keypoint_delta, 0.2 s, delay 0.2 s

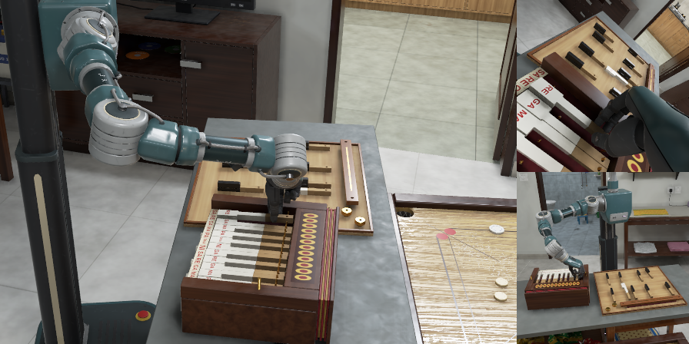R 55 839 1318, -2 100 0, 0 0 100, 7, tips 15 37 125, 21 61 126, 4 58 125, -10 41 66, -21 39 60. Base. Camera 960, 1 49 87, 100 -2 0

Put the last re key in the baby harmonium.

R495501501510500505510500490t501517494i500492498m500492497r500500500l500501500 B500500500
